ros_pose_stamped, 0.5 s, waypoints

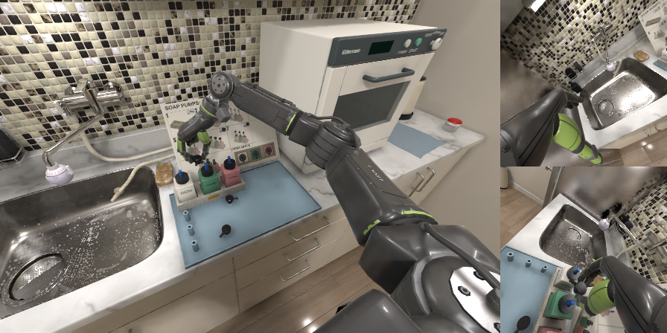R 588 -119 1032, -1 0 -100, 28 96 0, 20, tips 15 30 124, 23 66 125, 6 64 125, -10 43 56, -22 42 51. L 364 422 1268, 0 0 -100, -100 0 0, 96, tips 15 12 123, 21 -106 124, 4 -106 125, -13 -107 122, -28 -104 102. Base. Head -28 41. Camera 97 -38 1405, 66 -35 -66, -47 -88 0
right_pose: {position: {x: 0.5878, y: -0.1194, z: 1.0323}, orientation: {x: -0.140, y: -0.990, z: 0.002, w: 0.003}}
right_gripper: {position: 0.0200}
right_thumb: {thumb_x: 0.0148, thumb_y: 0.0302, thumb_z: 0.1237}
right_index: {index_x: 0.0234, index_y: 0.0663, index_z: 0.1254}
right_middle: {middle_x: 0.0056, middle_y: 0.0641, middle_z: 0.1251}
right_ring: {ring_x: -0.0099, ring_y: 0.0430, ring_z: 0.0559}
right_little: {little_x: -0.0219, little_y: 0.0417, little_z: 0.0510}
left_pose: {position: {x: 0.3638, y: 0.4221, z: 1.2682}, orientation: {x: 0.707, y: -0.707, z: 0.000, w: 0.001}}
left_gripper: {position: 0.0960}
left_thumb: {thumb_x: 0.0150, thumb_y: 0.0120, thumb_z: 0.1231}
left_index: {index_x: 0.0211, index_y: -0.1056, index_z: 0.1242}
left_middle: {middle_x: 0.0040, middle_y: -0.1062, middle_z: 0.1253}
left_ring: {ring_x: -0.0126, ring_y: -0.1069, ring_z: 0.1215}
left_little: {little_x: -0.0281, little_y: -0.1044, little_z: 0.1022}
base: {forward: 0.0000, left: 0.0000, turn_left: 0.000}
head: {pan: -0.489, tilt: 0.717}

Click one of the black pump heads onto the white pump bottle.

right_pose: {position: {x: 0.5964, y: -0.0611, z: 1.0304}, orientation: {x: -0.028, y: -1.000, z: 0.002, w: -0.001}}
right_gripper: {position: 0.0055}
right_thumb: {thumb_x: 0.0159, thumb_y: 0.0450, thumb_z: 0.1192}
right_index: {index_x: 0.0227, index_y: 0.0580, index_z: 0.1228}
right_middle: {middle_x: 0.0055, middle_y: 0.0556, middle_z: 0.1217}
right_ring: {ring_x: -0.0103, ring_y: 0.0426, ring_z: 0.0559}
right_little: {little_x: -0.0211, little_y: 0.0405, little_z: 0.0525}
left_pose: {position: {x: 0.3631, y: 0.4214, z: 1.2686}, orientation: {x: 0.707, y: -0.707, z: 0.000, w: 0.001}}
base: {forward: 0.0000, left: 0.0001, turn_left: 0.001}
head: {pan: -0.482, tilt: 0.714}
